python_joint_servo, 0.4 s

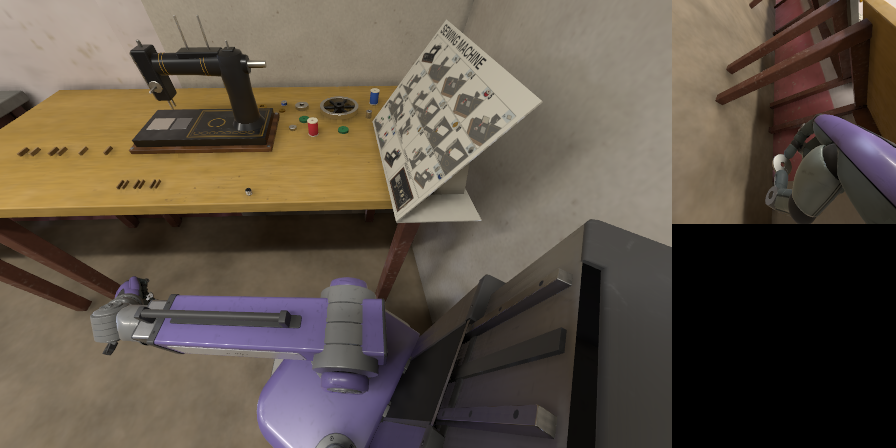R joints -31 82 28 -46 -56 34, 621 203 504, 15 -42 -90, 99 12 11, 3, tips 18 31 104, 18 65 105, 7 33 70, -8 28 64, -17 31 56. Torso joints 250. Base. Head -55 52. Camera -1 110 1222, 35 -50 -79, -82 -58 0
arm.servo_j([-0.540, 1.431, 0.028, -0.795, -0.971, 0.599])
arm.gripper.move(0.003)
arm.move_thumb(0.018, 0.031, 0.104)
arm.move_index(0.018, 0.065, 0.105)
arm.move_middle(0.007, 0.033, 0.070)
arm.move_ring(-0.008, 0.028, 0.064)
arm.move_little(-0.017, 0.031, 0.056)
torso.move(0.250)
base.move(0.000, 0.000, 0.000)
head.move(-0.958, 0.908)

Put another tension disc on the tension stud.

arm.gripper.move(0.000)
arm.move_thumb(0.018, 0.037, 0.101)
arm.move_index(0.019, 0.057, 0.101)
arm.move_middle(0.007, 0.033, 0.071)
arm.move_ring(-0.008, 0.028, 0.063)
arm.move_little(-0.017, 0.031, 0.057)
torso.move(0.288)
